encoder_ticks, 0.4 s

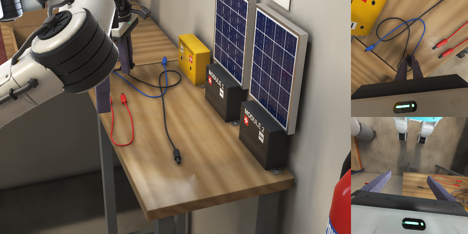R joints 121 12 -87 91 -60 98 -98, 373 3 285, 0 0 -100, 0 100 0, 128. L joints 76 61 -71 60 -104 86 -38, 536 559 54, 9 9 -99, -58 -81 -13, 16. Torso joints 362. Camera 260 -918 767, 24 83 -51, 96 -27 1
3420,2188,1053,3089,1369,3159,932,128,2911,2744,1238,2733,864,3032,1617,16,362

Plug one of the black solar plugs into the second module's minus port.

3419,2188,1052,3089,1369,3159,932,128,2886,2714,1237,2647,916,3059,1495,0,362
